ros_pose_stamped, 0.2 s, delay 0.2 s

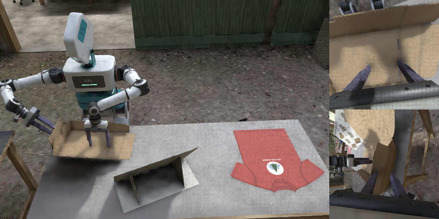R 446 -193 905, 16 74 -65, 1 -66 -75, 46. L 496 85 817, 18 -2 -98, 11 99 0, 100. Base. Camera 1574 484 2045, -75 1 -66, 3 100 -2
right_pose: {position: {x: 0.4461, y: -0.1925, z: 0.9052}, orientation: {x: -0.909, y: 0.030, z: -0.072, w: 0.410}}
right_gripper: {position: 0.0465}
left_pose: {position: {x: 0.4963, y: 0.0849, z: 0.8167}, orientation: {x: 0.054, y: 0.995, z: -0.005, w: 0.089}}
left_gripper: {position: 0.0999}
base: {forward: 0.0000, left: 0.0000, turn_left: 0.000}

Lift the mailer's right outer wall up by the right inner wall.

right_pose: {position: {x: 0.4499, y: -0.1692, z: 0.9025}, orientation: {x: -0.927, y: 0.029, z: -0.069, w: 0.369}}
right_gripper: {position: 0.0555}
left_pose: {position: {x: 0.4962, y: 0.0849, z: 0.8098}, orientation: {x: 0.055, y: 0.995, z: -0.005, w: 0.087}}
left_gripper: {position: 0.1000}
base: {forward: 0.0001, left: 0.0000, turn_left: 0.000}
